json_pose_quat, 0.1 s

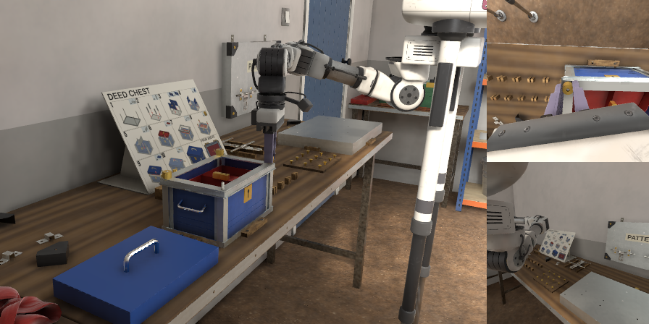R 440 544 143, -1 -1 -100, -26 97 0, 19. Base. Camera -19 1523 445, 46 -84 -28, -88 -48 2
{"arm": {"position": [0.440, 0.544, 0.143], "rotation": [0.003, 0.130, -0.991, 0.002], "gripper": 0.019}, "base": [0.000, 0.000, 0.000]}

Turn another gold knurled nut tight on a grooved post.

{"arm": {"position": [0.441, 0.545, 0.142], "rotation": [-0.001, -0.118, -0.993, 0.003], "gripper": 0.000}}
